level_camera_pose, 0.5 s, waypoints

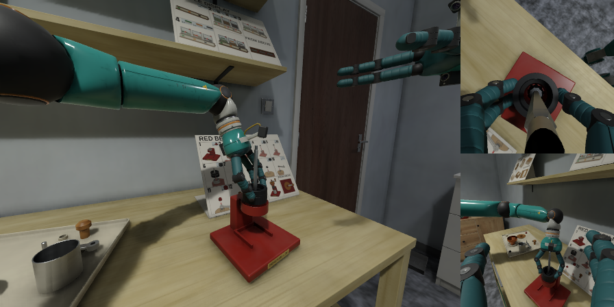R 228 -110 268, -98 7 20, 19 -6 98, 126, tips 0 -75 146, 12 74 147, -12 74 147. L 58 133 351, 38 91 -19, -44 -1 -90, 50, tips 0 32 145, 12 -33 146, -12 -36 146. Base. Camera 275, 0 14 99, 100 0 0
R557472317402507520519494598126t500500500i500500500m500500500 L514533338538591481456499410050t500500500i500500500m500500500 B500500500

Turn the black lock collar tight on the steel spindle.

R557472317402507520520494598126 L514533338537591481456499410058t500506500i500495500m500495500
